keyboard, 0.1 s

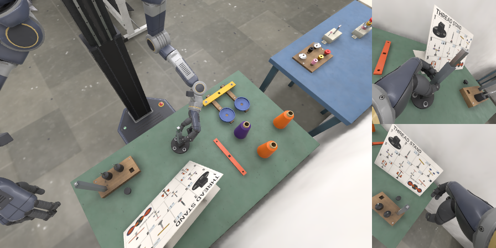R -398 547 11, 0 100 0, 78 0 -62, 48, tips 15 15 124, 24 78 125, 7 78 125, -10 40 66, -22 39 60. L -37 790 279, -73 42 -54, -61 -2 79, 13, tips 15 -32 124, 23 -59 125, 6 -60 125, -10 -42 56, -22 -42 51. Base. Camera 900, -1 92 40, 100 1 0

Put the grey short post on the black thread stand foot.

L> f6 x13
